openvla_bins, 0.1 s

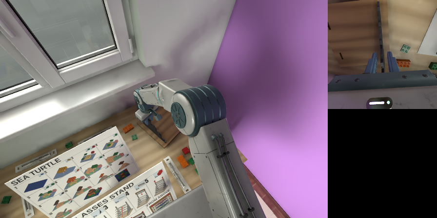R -80 61 842, 1 54 84, -68 61 -39, 24. Base. Head 63 57. Camera 870, 0 -54 -84

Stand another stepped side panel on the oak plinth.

129 120 117 128 128 129 55 128 128 128 128 128
